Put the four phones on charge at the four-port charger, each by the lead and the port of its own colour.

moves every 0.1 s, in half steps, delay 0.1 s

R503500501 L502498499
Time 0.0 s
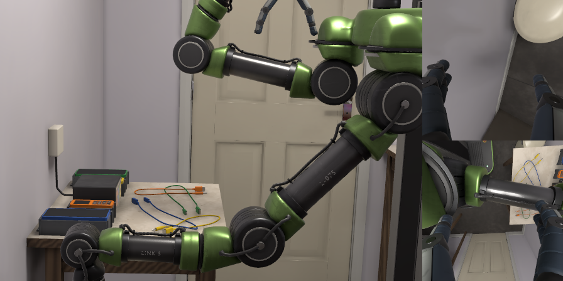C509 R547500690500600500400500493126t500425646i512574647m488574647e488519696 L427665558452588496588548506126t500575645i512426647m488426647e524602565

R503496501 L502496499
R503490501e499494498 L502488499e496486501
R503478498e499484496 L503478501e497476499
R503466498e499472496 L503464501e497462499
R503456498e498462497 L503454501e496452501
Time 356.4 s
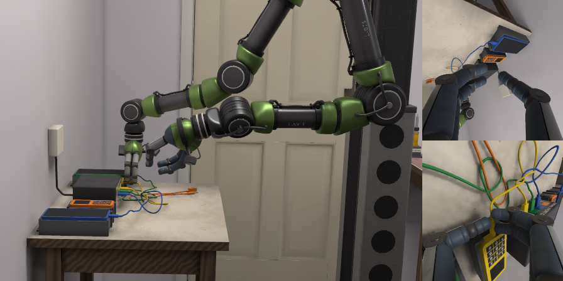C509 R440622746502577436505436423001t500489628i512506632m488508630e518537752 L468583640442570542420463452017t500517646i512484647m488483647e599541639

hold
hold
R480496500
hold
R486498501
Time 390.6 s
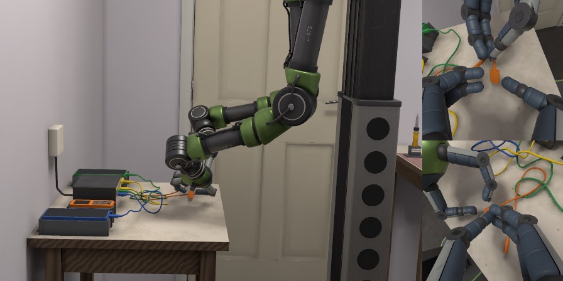C509 R487617742466576444422510561000t500495646i512503647m488505648e573547771 L487623733482557580595531499024t500521629i512480631m488480630e553547666

L506504505
hold
L503500500
L503500500
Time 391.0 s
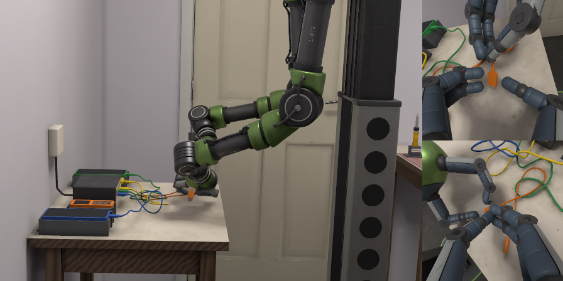C509 R487617742466576444422510561000t500495646i512503647m488505648e572547771 L487624734475553581595531509024t500521629i512480631m488480630e557548665

hold
hold
L500504507500498497500
L498508514
L496512518500498497500
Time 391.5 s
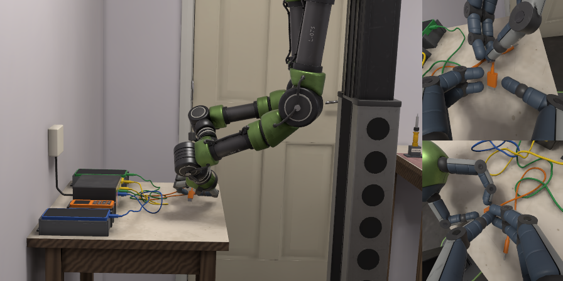C509 R487617742466576444422510561000t500495646i512503647m488505648e573547771 L487625735475553581595530510024t500521629i512480631m488480630e557548665

L496512518
L497506512
hold
L501500502
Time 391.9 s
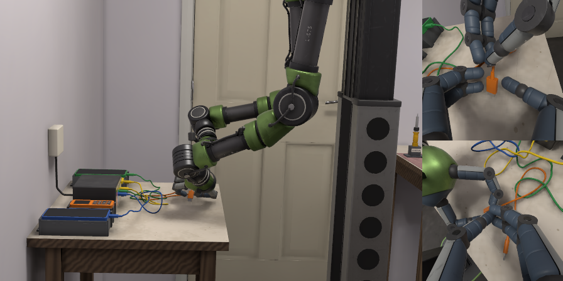C509 R487617742466576444422511561000t500495646i512503647m488505648e573547771 L486626737475553581595529510024t500521629i512480631m488480630e554547666

hold
Lt500495500i500506499m500505500
hold
Lt500495500m500505500
Lt500495500i500505500m500505500
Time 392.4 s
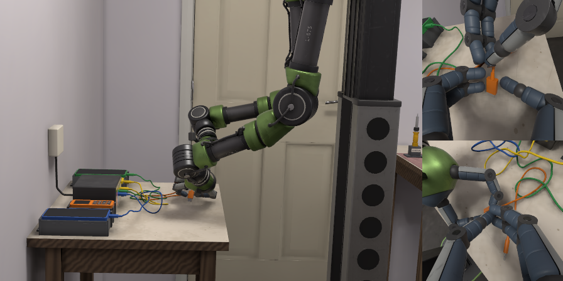C509 R487617742466576444422510561000t500495646i512503647m488505648e573547771 L486627737475553581595529510017t500518629i512483631m488483630e554547666

Lt500501500i500505500m500499500
Lt500501500i500505500m500499500
Lt500498499i500500499m500502499
Lt500494497i500500498m500505498
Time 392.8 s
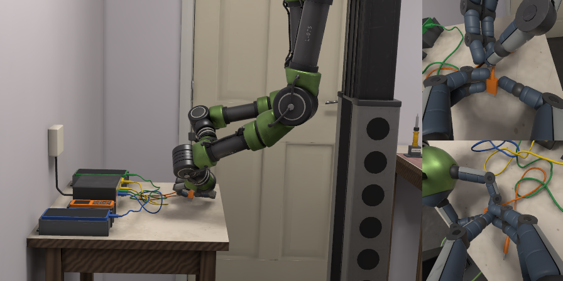C509 R487617742466576444422510562000t500495646i512503647m488505648e573547771 L486627737475553581595529510014t500517630i512489631m488484631e554547666

Lt500496498i500499499m500504499
Lt500498499m500503499
Lt500498499
Lt500497499
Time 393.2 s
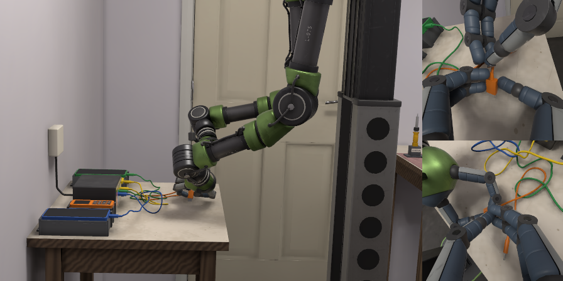C509 R487617742466576444422510561000t500495646i512503647m488505648e573547771 L486627737475553581595529510012t500515629i512488630m488485631e554547666

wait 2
Rt500505498i500497499m500495498
Rt500499498i500503499m500501498 Li500501500
Rt500492499i500508500m500507499
Rt500490500i500510500m500509500
Rt500490500m500509500 Lm500504498
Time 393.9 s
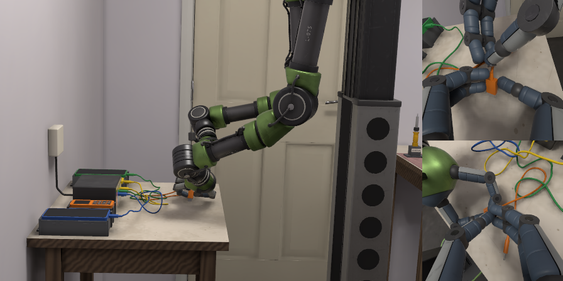C509 R487617742466576444422510561000t500494645i512506646m488506646e573547771 L486627737475553581595529510011t500515629i512488630m488485631e554547666

Rt500495500m500505500
Rm500502500 Lt500497498
hold
R503498500t500496500i500504500m500504500
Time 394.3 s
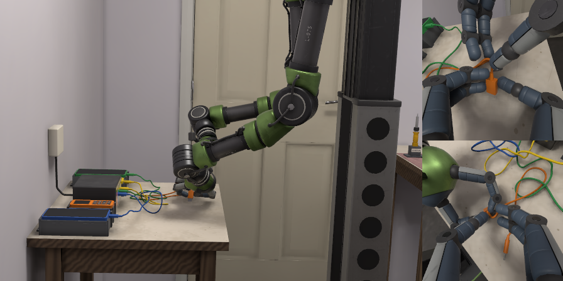C509 R487617742466576444422510561012t500484645i512514647m488514647e573547771 L486627737475553581595529510011t500515629i512488630m488485631e554547666

R504496502
R506490505
R511482509i500502500
R516474515
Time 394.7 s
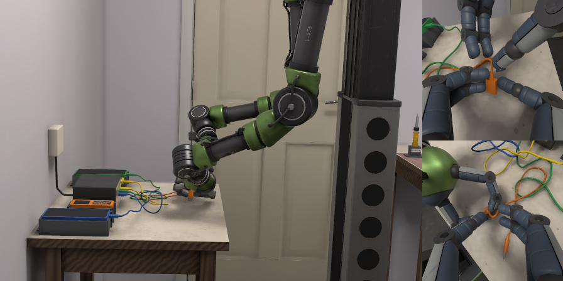C509 R487616742466576444422511561019t500481645i512517647m488517647e573547771 L486627737475553581595529510011t500515629i512488630m488485631e554547666

R521464522 Li500502499
R522460526
R520460527
R515470521
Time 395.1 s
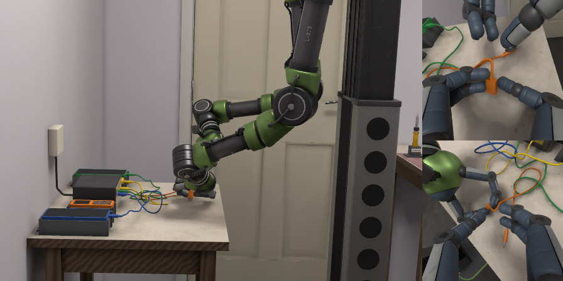C509 R490611745466576444422510561020t500481645i512518647m488518647e576547770 L486627737475553581595529510011t500515629i512488630m488485631e554547666

hold
hold
hold
hold
